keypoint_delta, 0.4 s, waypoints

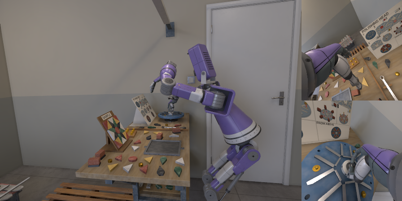R 192 390 1792, -1 100 -1, -33 1 95, 4, tips 18 33 106, 22 60 108, 7 45 63, -10 43 56. L 61 137 1447, 0 100 0, 98 0 -21, 96, tips 15 12 123, 21 -106 124, 4 -106 125, -13 -107 122. Base. Camera 480, -1 15 99, 100 5 0

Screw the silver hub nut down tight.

R499500497490500507513500500t501510495i499488493m500500500r500500500 L500500500 B500500500
